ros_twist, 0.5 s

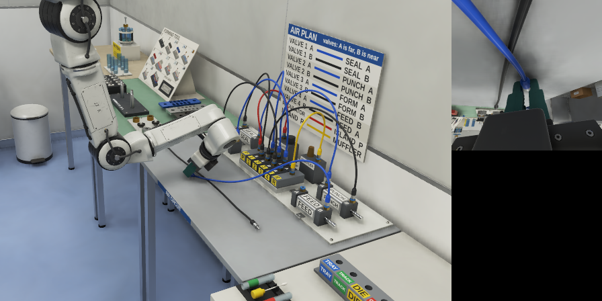R 714 -48 870, 3 62 -78, -99 -11 -13, 12. Base. Camera -377 -982 1615, 73 53 -42, 61 -79 5

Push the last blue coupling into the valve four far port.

twist: {linear: {x: 0.000, y: -0.001, z: 0.012}, angular: {x: -0.01, y: -0.02, z: 0.00}}
gripper: {position: 0.000}
cmd_vel: {linear: {x: 0.000, y: 0.000}, angular: {z: 0.000}}
